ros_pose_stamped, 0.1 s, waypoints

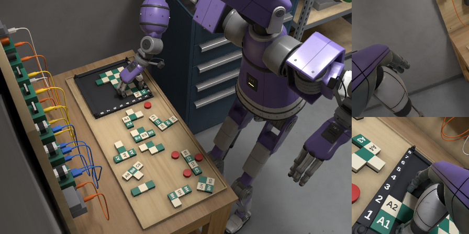R 295 -404 28, 1 -2 -100, 98 -18 1, 63, tips 15 7 125, 24 85 126, 7 85 126, -10 40 62. L 302 385 433, 0 0 -100, -100 0 0, 96, tips 15 12 123, 21 -106 124, 4 -106 125, -13 -107 122. Base. Camera 914 570 1260, -42 -47 -77, -76 65 2
right_pose: {position: {x: 0.2947, y: -0.4038, z: 0.0278}, orientation: {x: 0.767, y: 0.642, z: -0.001, w: 0.010}}
right_gripper: {position: 0.0630}
right_thumb: {thumb_x: 0.0151, thumb_y: 0.0072, thumb_z: 0.1245}
right_index: {index_x: 0.0238, index_y: 0.0853, index_z: 0.1256}
right_middle: {middle_x: 0.0066, middle_y: 0.0852, middle_z: 0.1255}
right_ring: {ring_x: -0.0098, ring_y: 0.0402, ring_z: 0.0621}
left_pose: {position: {x: 0.3015, y: 0.3846, z: 0.4332}, orientation: {x: 0.707, y: -0.707, z: 0.000, w: 0.001}}
left_gripper: {position: 0.0960}
left_thumb: {thumb_x: 0.0150, thumb_y: 0.0120, thumb_z: 0.1231}
left_index: {index_x: 0.0211, index_y: -0.1057, index_z: 0.1242}
left_middle: {middle_x: 0.0040, middle_y: -0.1062, middle_z: 0.1253}
left_ring: {ring_x: -0.0125, ring_y: -0.1069, ring_z: 0.1215}
base: {forward: 0.0000, left: 0.0000, turn_left: 0.000}

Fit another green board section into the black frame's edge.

right_pose: {position: {x: 0.2946, y: -0.4032, z: 0.0283}, orientation: {x: 0.767, y: 0.642, z: -0.001, w: 0.011}}
right_gripper: {position: 0.0638}
right_thumb: {thumb_x: 0.0152, thumb_y: 0.0055, thumb_z: 0.1245}
right_index: {index_x: 0.0237, index_y: 0.0856, index_z: 0.1256}
right_middle: {middle_x: 0.0066, middle_y: 0.0855, middle_z: 0.1256}
right_ring: {ring_x: -0.0098, ring_y: 0.0398, ring_z: 0.0651}
left_pose: {position: {x: 0.3014, y: 0.3849, z: 0.4337}, orientation: {x: 0.707, y: -0.707, z: 0.000, w: 0.000}}
base: {forward: 0.0002, left: -0.0002, turn_left: 0.000}
